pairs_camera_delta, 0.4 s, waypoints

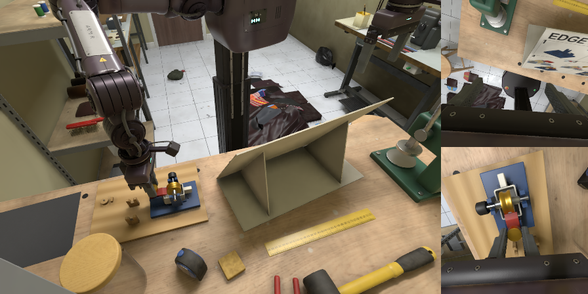R -182 109 600, 6 70 71, 10 70 -70, 25. L 411 -223 586, 6 70 71, -89 35 -28, 110. Base. Camera 1466, -6 -70 -71

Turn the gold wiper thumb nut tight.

R: position x=-1 y=+0 z=+0 rotation rx=+3.2 ry=+37.7 rz=+38.2 grip=-25 | L: position x=+0 y=+0 z=-1 rotation rx=-0.1 ry=+0.0 rz=+0.0 | base forward=+0 left=+0 turn_left=+0.1
